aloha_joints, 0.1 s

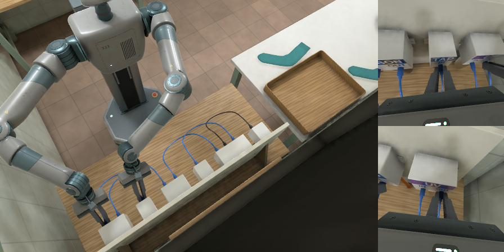R joints 104 53 -116 91 -108 51 -137, 778 -415 209, 55 -3 -84, 5 -100 8, 14. L joints 95 -12 -105 62 -112 60 -88, 765 -234 209, 56 -18 -81, 5 -97 25, 14. Torso joints 724. Base. Camera 985 -158 1396, -32 22 -92, 51 86 3
[1.652, -0.208, -1.833, 1.081, -1.957, 1.044, -1.530, 0.11, 1.815, 0.928, -2.029, 1.595, -1.890, 0.888, -2.386, 0.11, 0.724, 0.000, 0.000, 0.000]

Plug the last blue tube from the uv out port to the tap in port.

[1.654, -0.208, -1.832, 1.085, -1.956, 1.047, -1.529, 0.25, 1.816, 0.930, -2.029, 1.597, -1.890, 0.889, -2.385, 0.25, 0.724, 0.000, 0.000, 0.000]
